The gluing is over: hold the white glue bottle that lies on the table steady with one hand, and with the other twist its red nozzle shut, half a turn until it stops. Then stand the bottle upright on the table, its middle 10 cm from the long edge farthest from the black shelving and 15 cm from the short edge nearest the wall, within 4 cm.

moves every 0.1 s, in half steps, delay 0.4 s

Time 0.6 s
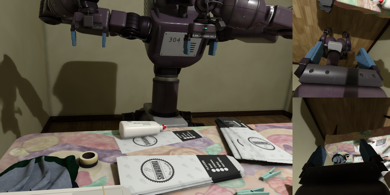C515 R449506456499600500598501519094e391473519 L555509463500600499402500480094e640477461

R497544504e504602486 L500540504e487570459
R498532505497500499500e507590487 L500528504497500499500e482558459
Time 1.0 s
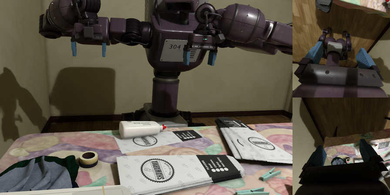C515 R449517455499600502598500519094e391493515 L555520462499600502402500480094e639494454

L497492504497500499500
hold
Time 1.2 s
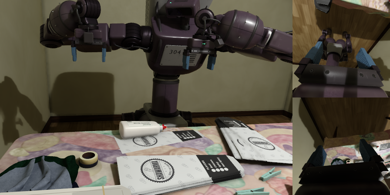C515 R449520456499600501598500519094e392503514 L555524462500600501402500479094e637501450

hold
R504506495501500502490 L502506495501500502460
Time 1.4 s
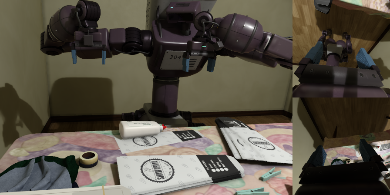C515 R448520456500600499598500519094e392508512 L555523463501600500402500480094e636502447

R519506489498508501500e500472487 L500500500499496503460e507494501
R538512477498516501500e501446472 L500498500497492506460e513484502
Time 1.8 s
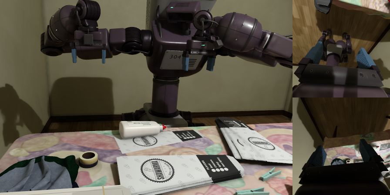C515 R449520456499600500598501519094e392507512 L555524462500600500402500479094e636502448

R584528450498538501500 L499500498493484513469
R583530448498540501500 L498500496493482513500
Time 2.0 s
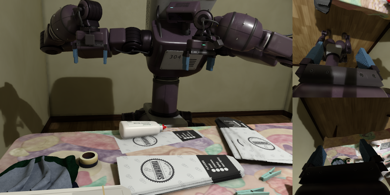C515 R452521454499600499599501514084e392502510 L554523463498600499403498477077e637500448

R584532445496542502500 L498502496493482513500
R583532448496546500500 L496502497493482513500
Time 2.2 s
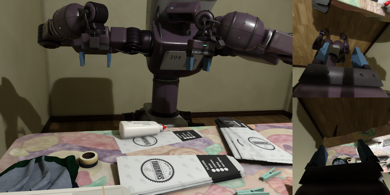C515 R460524449498600499600502503084e394495502 L554524462495600497404494472052e639498449

R583534448496550500500 L499502498493484513500
R581536449496552500500 L499500498494484515500
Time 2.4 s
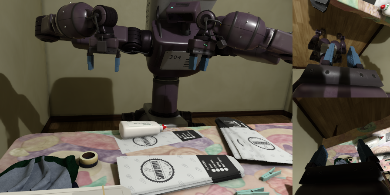C515 R468527444497600499599502489084e397487492 L554524462490599494406489467032e641499449

R581538449495554503500 L498500496494484515500
R578540451495556503500 L498500496493482513500
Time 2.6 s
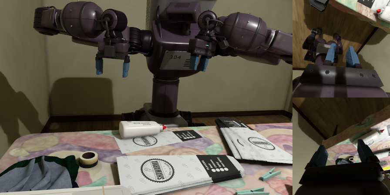C515 R477531438496600498597503474084e403480481 L554524462486599490409484461032e642500450

R572540452494556501500 L498500496493482513500
R565540456496556500500e583478434 L499500498493482513500
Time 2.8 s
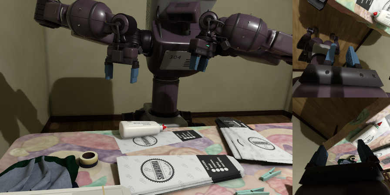C515 R487535432495600497588503453084e410473471 L554524462481597487414477455032e644500451

R559540461496558500500e577490440 L499500498493484513500e513506507
R554542466496556502500e572496447 L498500496493484513500
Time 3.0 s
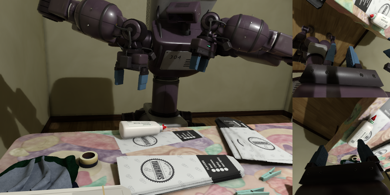C515 R495540427493600497577503436084e420468462 L553524461478596483418472450032e645501451

R542534473494546501500e559498461 L499500498495486512500
R529528482496536502500e544502472 L500502500496488509500e502524504
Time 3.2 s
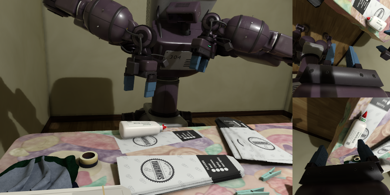C515 R501544423492600497563502423084e428465455 L553524461475594479423467446032e646502452

R516518487498524501500 L499500498498490508500
R511512494498514501500 L497500499498494505500
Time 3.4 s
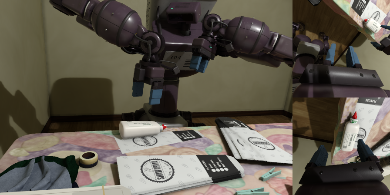C515 R506547420491600497551502414084e436465450 L553523461472593476426464443032e647502452

R505502497497506499500
R502500499
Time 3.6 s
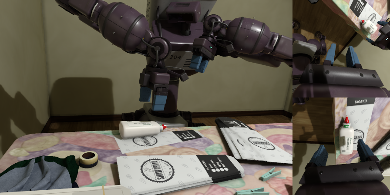C515 R509550418490599497539501408084e441465446 L553524461470592474430460441032e648504453

hold
hold
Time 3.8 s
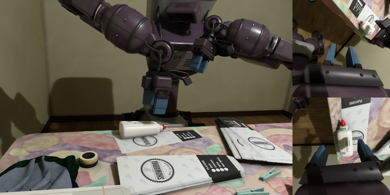C515 R510551417489599497533501406084e443465445 L553524461469591472433458439032e648506453

hold
hold
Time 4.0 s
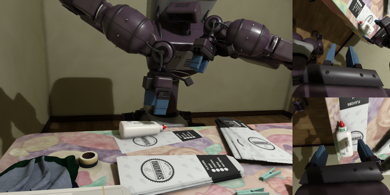C515 R510551417490599497533500405084e443465445 L553524461469591472433458439032e648506453

R490514490500502500500
R481532478
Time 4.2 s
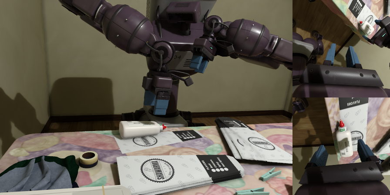C515 R510551417490599497533500405084e443465445 L553524461469591472433458439032e648506453

R473554476
R472566481
R473566488
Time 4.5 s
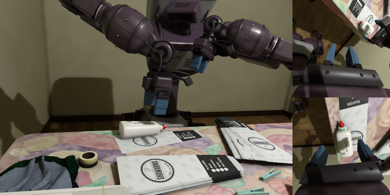C515 R510552417490599496532500405084e443465445 L553524461469591472433458439032e648506453

R477556492500500500492
R485540494
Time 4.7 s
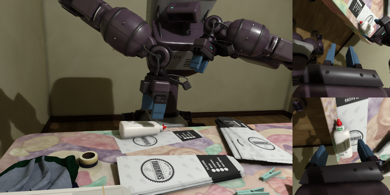C515 R507557414490599497532500405084e443467444 L553524461469591472433458439032e648506453

R491524496
R495512498
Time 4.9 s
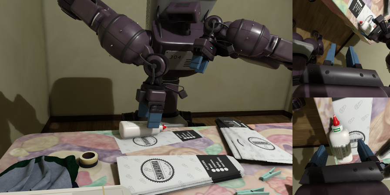C515 R504564413490599497532500405084e443470443 L553524461469591472433458439032e648506453

hold
hold
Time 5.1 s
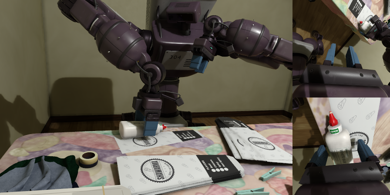C515 R502569412490599497532501405077e444471442 L553524461469591472433458439032e648506453

R501500502500500500479
hold
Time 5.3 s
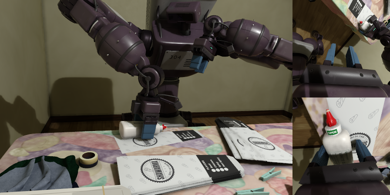C515 R502570412490599497532500405076e444472442 L553524461469591472432458439032e648506453

hold
hold
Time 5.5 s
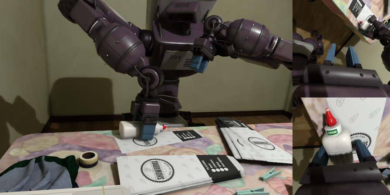C515 R502570412490599497532500405076e444472442 L553524461469591472432458439032e648506453

hold
hold
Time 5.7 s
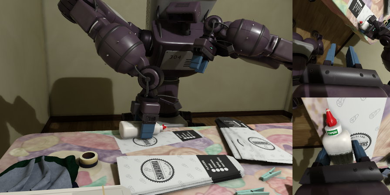C515 R502570412490599497532500405059e444472442 L553524461469591472432458439032e648506453

R501474497496502493500
R501454497494504489500e461494524
R499458498495504491500e466494521 Le509470504
Le517440507
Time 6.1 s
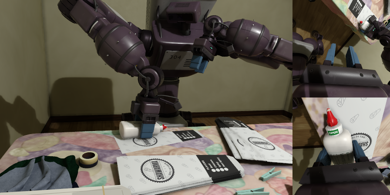C515 R502570412490599497532500405059e444472442 L553524461469591472433458439032e648506453

R500498500 Le519422510
L500500500500498500500e516424509
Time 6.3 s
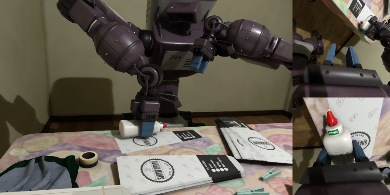C515 R502566411494600495530497405059e440471445 L553524460469591472433458439032e648506453

Le513422511
Le509424513
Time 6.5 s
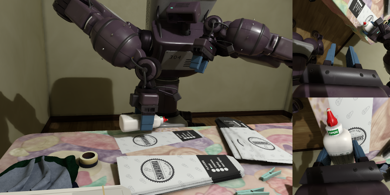C515 R502564412495600494530496405059e438471446 L553524461469591472432458439032e649500453

Le509424516
L500500500e502428517
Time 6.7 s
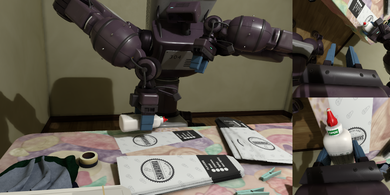C515 R502564412495600494530496405059e438471446 L553524460469591472433458439032e651492454

Le501430518
Le496432518
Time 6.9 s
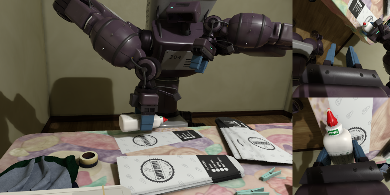C515 R502564412495600494530496405059e438471446 L553524461469591472433458439032e652485456

Le495428521
Le491432521
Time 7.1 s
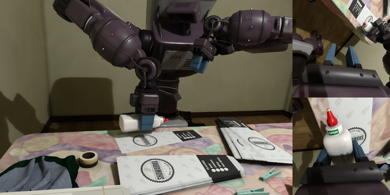C515 R502564412495600494530496405059e438471446 L553524460469591472433458439032e652477457

Le489434522
Le487434523
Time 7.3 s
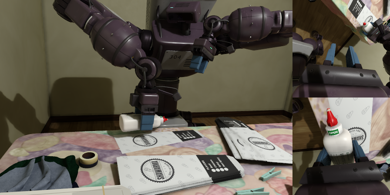C515 R502564412495600494530496405059e438471446 L553524461469591472433458439032e652470459

Le484434525
Le479436525
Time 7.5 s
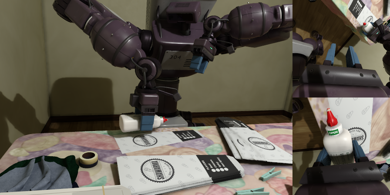C515 R502564412495600494530496405059e438471446 L553524461469591472433458439032e651463461

Le479436528
Le474438528
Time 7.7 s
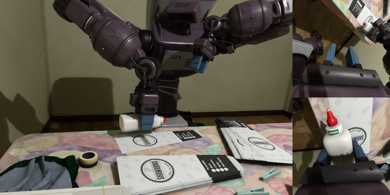C515 R502564412495600494530496405059e438471446 L553524460469591472433458439032e649456464

L501500497e472440529
R496480497495502491500 L492496493e471456518
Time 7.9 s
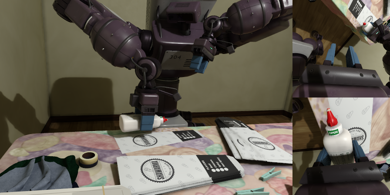C515 R502564412495600494530496405059e438471446 L553524461469591472433458439032e647450466

R487446493488508474500 L473492483e468490492
R475426488481514460500 L447490470e468524463
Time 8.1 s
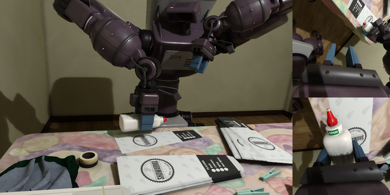C515 R502564412495600494530496405059e438471446 L553524461469591472433458439032e645444469

R469432485478518455500 L426486456e455550443
R466450484478518455500 L412482448e449568432
